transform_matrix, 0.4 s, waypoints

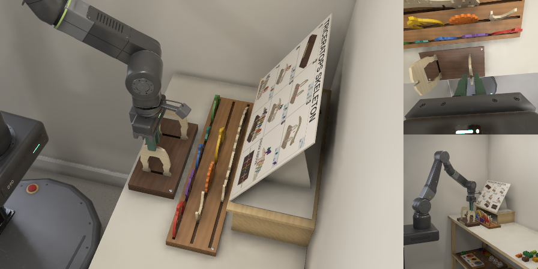R 529 81 151, 1 0 -100, 6 -100 0, 16. Camera 880 -601 1072, -20 62 -76, 95 32 0
matrix: 0.998 0.061 0.012 0.529 0.061 -0.998 0.002 0.081 0.012 -0.002 -1.000 0.151; gripper: 0.016

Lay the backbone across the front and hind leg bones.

matrix: 0.988 -0.155 0.013 0.553 -0.155 -0.988 0.010 0.101 0.011 -0.012 -1.000 0.177; gripper: 0.019
